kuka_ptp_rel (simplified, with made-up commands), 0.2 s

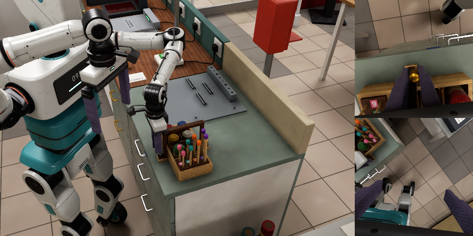R joints 152 25 -123 81 -37 100 -135, 411 -158 422, 0 0 -100, 0 -100 0, 128. L joints 94 29 -101 110 90 -80 127, 397 86 67, 0 0 -100, -73 68 0, 19. Torso joints 396. Base. Camera 905 -733 1024, -35 68 -64, 89 45 -1

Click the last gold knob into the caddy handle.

L: PTP_REL {A1 -0.30, A2 -0.69, A3 0.04, A4 -1.57, A5 -0.02, A6 0.05, A7 -0.85}
L: GRIP(0.0)
